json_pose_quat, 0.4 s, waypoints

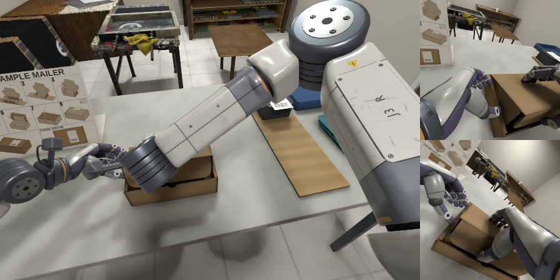R 487 50 116, 20 0 -98, 98 -1 20, 82, tips 15 -4 124, 21 92 125, 4 93 125, -12 89 122, -27 88 110. L 521 152 89, -2 -76 -66, -100 -3 7, 61, tips 16 -9 124, 22 -85 125, 4 -84 125, -12 -85 122, -27 -88 109. Base. Head -12 46. Camera 124 -16 553, 68 -14 -72, -21 -98 0
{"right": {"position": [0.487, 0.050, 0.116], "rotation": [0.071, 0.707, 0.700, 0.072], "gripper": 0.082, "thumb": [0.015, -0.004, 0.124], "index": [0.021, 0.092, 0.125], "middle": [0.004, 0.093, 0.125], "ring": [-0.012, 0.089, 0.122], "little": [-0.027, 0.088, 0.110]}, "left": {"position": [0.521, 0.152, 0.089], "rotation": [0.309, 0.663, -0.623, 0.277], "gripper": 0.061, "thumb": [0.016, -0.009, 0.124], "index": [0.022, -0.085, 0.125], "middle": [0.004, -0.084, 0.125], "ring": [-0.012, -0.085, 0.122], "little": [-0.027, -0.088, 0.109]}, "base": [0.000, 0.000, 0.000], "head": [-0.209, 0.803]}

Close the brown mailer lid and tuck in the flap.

{"right": {"position": [0.474, 0.051, 0.100], "rotation": [0.001, 0.711, 0.703, 0.002], "gripper": 0.088, "thumb": [0.015, -0.008, 0.124], "index": [0.021, 0.097, 0.126], "middle": [0.004, 0.096, 0.125], "ring": [-0.012, 0.096, 0.122], "little": [-0.028, 0.096, 0.106]}, "left": {"position": [0.521, 0.150, 0.075], "rotation": [0.310, 0.671, -0.619, 0.265], "gripper": 0.063, "thumb": [0.011, -0.008, 0.124], "index": [0.017, -0.089, 0.125], "little": [-0.028, -0.087, 0.109]}}
